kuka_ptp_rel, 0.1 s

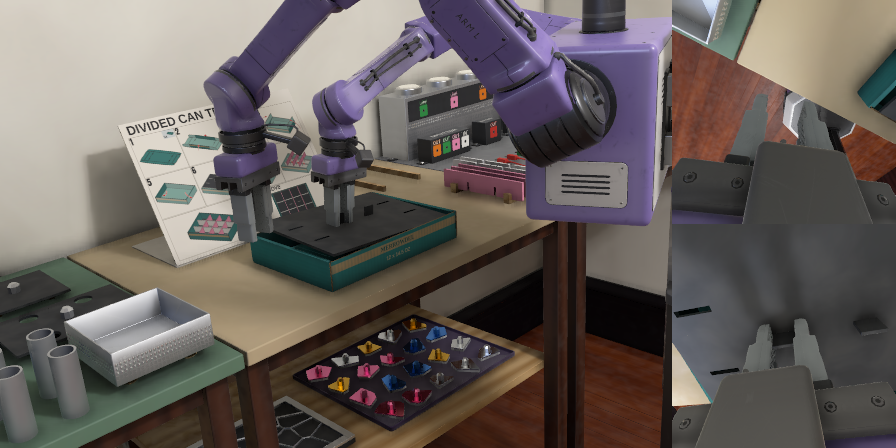R joints 109 12 62 87 -51 -77 111, 516 1 878, 7 3 -100, -37 -93 -5, 21. L joints 154 20 4 103 -8 -62 23, 499 304 963, 0 0 -100, -7 -100 0, 32. Torso joints 704. Base. Camera -130 1225 1335, 45 -84 -32, -89 -44 -9

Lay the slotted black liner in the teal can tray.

R: PTP_REL {A1 -1.42, A2 -0.50, A3 0.01, A4 -1.27, A5 -0.02, A6 -0.36, A7 -0.47}
R: GRIP(19.9)
L: PTP_REL {A1 -0.03, A2 -0.03, A3 -0.02, A4 0.15, A5 -0.12, A6 0.25, A7 -0.01}
SET_torso({t1 1.3})
